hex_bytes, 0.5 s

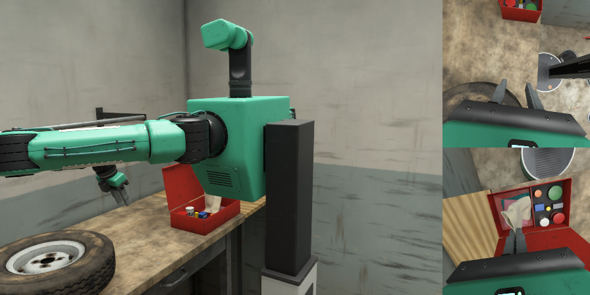R -49 404 1681, 2 100 -1, -53 0 -84, 3. L -363 404 1203, 25 91 34, 80 0 -60, 41. Base. Camera 656, 0 17 98, 100 2 0

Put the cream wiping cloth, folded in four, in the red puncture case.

7FE69294F800800800FAF800800800800800800A03800800800
